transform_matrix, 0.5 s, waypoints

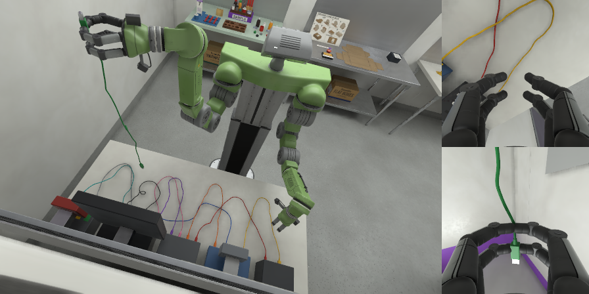R 489 -512 847, 42 -91 2, 91 42 0, 0, tips 19 -7 129, 18 4 130, -18 11 128, -18 -13 129. L 529 244 134, 3 4 -100, -77 64 0, 28, tips 19 22 146, 18 -22 146, -18 -22 146, -18 22 146. Base. Camera 893 -119 1124, -59 -2 -81, -23 96 14
right matrix: 0.010 0.906 0.422 0.489 -0.018 0.422 -0.906 -0.512 -1.000 0.002 0.021 0.847; gripper: 0.000; thumb: 0.019 -0.007 0.129; index: 0.018 0.004 0.130; middle: -0.018 0.011 0.128; ring: -0.018 -0.013 0.129
left matrix: -0.639 -0.768 0.031 0.529 -0.767 0.640 0.039 0.244 -0.050 0.001 -0.999 0.134; gripper: 0.028; thumb: 0.019 0.022 0.146; index: 0.018 -0.022 0.146; middle: -0.018 -0.022 0.146; ring: -0.018 0.022 0.146
base: 0.000 0.000 0.000

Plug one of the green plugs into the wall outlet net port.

right thumb: 0.018 0.015 0.111; index: 0.018 -0.028 0.098; middle: -0.018 -0.020 0.102; ring: -0.018 0.020 0.102
left matrix: -0.639 -0.768 0.031 0.529 -0.767 0.640 0.039 0.245 -0.050 0.001 -0.999 0.134; gripper: 0.029; thumb: 0.019 0.023 0.146; ring: -0.018 0.022 0.147
